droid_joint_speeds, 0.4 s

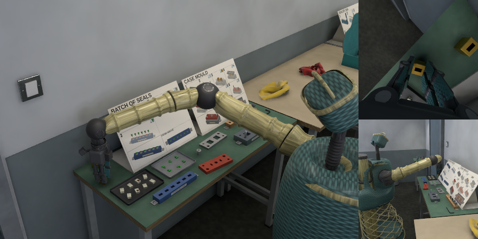R joints 107 15 69 67 112 82 44, 910 6 36, 0 0 -100, 6 -100 0, 28. Torso joints 432. Base. Camera 171 1103 1058, 29 -81 -50, -94 -34 0

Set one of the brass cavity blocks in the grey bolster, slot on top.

[0.02, 0.00, 0.00, -0.01, 0.01, 0.02, 0.00, 1.00, 0.000, 0.000, 0.000, 0.000]
